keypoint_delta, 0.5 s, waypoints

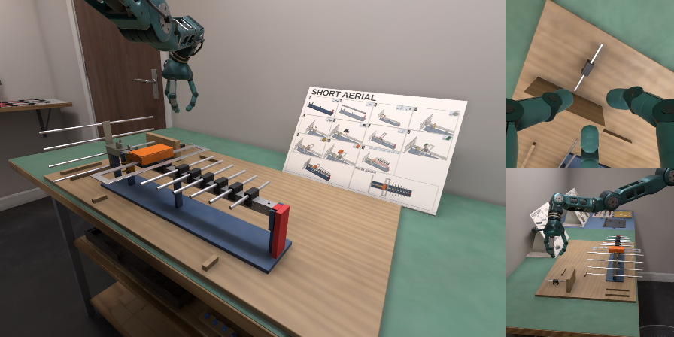R -248 141 878, 0 100 0, 82 0 -57, 38, tips 0 -27 152, 24 14 153, -24 14 152. Base. Camera 315, 2 38 93, 100 -5 0

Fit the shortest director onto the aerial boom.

R501624499499499499500499500t500500500i501500499m500500500 B500500500
